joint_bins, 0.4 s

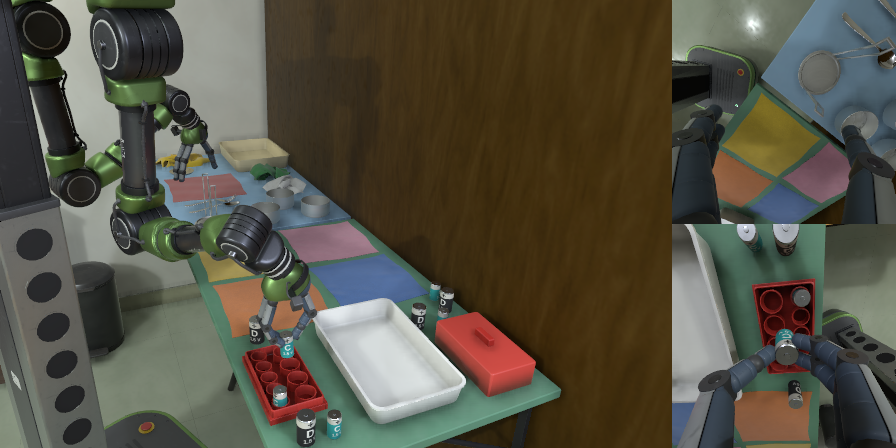R joints 89 -16 127 36 -91 123, 153 -517 936, 1 -1 -100, -91 41 -1, 16, tips 0 -16 144, 12 17 146, -12 17 146. L joints -5 -2 131 -10 -90 -168, 462 203 1026, 0 0 -100, 98 17 0, 126, tips 0 75 145, 12 -74 147, -12 -74 147. Torso joints 698. Base. Camera -408 -1111 1523, 70 60 -40, 66 -75 3

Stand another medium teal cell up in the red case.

141 123 110 132 139 106 2 128 128 128 128 128 128 128 128 128 128 128 128 128 128 128 255 128 128 128 128 128 128 128 128 128 128 128 128 128
